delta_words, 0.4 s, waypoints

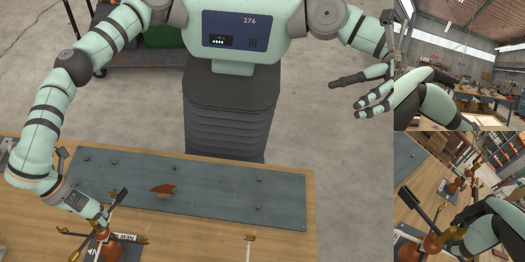R -229 778 350, 0 100 0, 90 0 -43, 21, tips 12 21 105, 20 54 106, 5 54 106. L 237 433 407, -93 29 -21, -7 42 90, 81, tips 13 10 103, 18 -89 104, 3 -89 105. Base. Camera 997, 0 79 61, 100 0 0

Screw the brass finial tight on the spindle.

R left 1 cw 11 close 17t502517495i499493497m500493496 L tipaway 0 B500500500
